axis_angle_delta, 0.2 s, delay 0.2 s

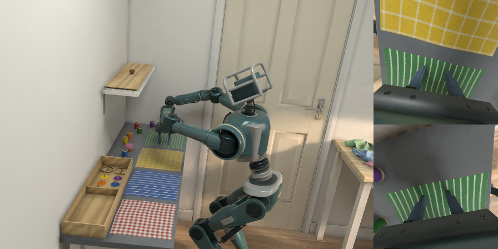R 611 -186 799, 0 0 -100, -91 -41 0, 47. L 533 -12 800, 0 1 -100, 91 41 1, 47. Base. Camera -503 1816 1752, 41 -84 -36, -88 -47 9

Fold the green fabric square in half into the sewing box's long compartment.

right position: 0.0 0.0 -0.3
left position: 0.0 0.0 -0.3; rotation: -0.96 -0.09 -0.27 0.1
base: 0.0 0.0 0.0
